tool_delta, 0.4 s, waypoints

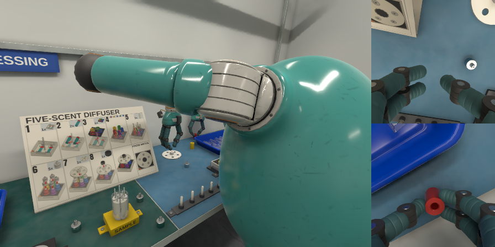R 84 398 1120, -7 100 -1, -97 -7 -21, 14, tips 0 -16 145, 12 15 146, -12 15 146. L -43 305 706, 0 100 0, 68 0 73, 16, tips 0 17 145, 12 -16 146, -12 -16 147. Base. Camera 436, 1 28 96, 100 -5 0

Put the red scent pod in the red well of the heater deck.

R506498470500500500486t500510496i500492497m500492497 L500500500501500498501t500501500i500500500m500500499 B500500500
